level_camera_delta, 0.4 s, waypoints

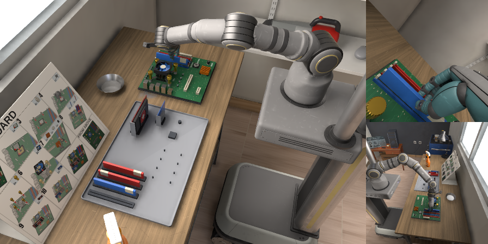R -9 871 1094, 4 99 10, 33 -11 94, 2, tips 13 32 104, 20 46 106, 5 47 105. Base. Camera 926, 2 76 65, 100 -3 0

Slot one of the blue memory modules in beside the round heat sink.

R501508500493501499498t506534480i495481491m499483490 B500500500
